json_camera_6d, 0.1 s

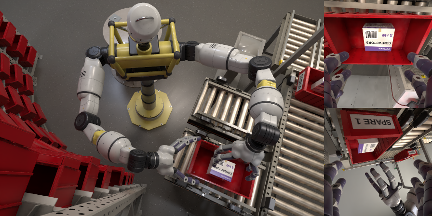R 175 287 1060, 88 11 47, 6 -99 12, 202, tips 30 -117 235, 29 117 235, -29 117 235, -29 -117 235. L 397 331 1075, -16 65 74, 93 36 -12, 170, tips 30 98 235, 29 -97 235, -29 -97 234, -29 97 234. Camera 2365, 3 -36 -93
{"right": {"position": [0.175, 0.287, 1.060], "rotation": [-0.480, 0.077, 0.874, 0.058, -0.991, 0.119], "gripper": 0.202, "thumb": [0.030, -0.117, 0.235], "index": [0.029, 0.117, 0.235], "middle": [-0.029, 0.117, 0.235], "ring": [-0.029, -0.117, 0.235]}, "left": {"position": [0.397, 0.331, 1.075], "rotation": [0.341, -0.672, 0.658, 0.927, 0.358, -0.115], "gripper": 0.170, "thumb": [0.030, 0.098, 0.235], "index": [0.029, -0.097, 0.235], "middle": [-0.029, -0.097, 0.234], "ring": [-0.029, 0.097, 0.234]}}

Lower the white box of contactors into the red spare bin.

{"done": true}
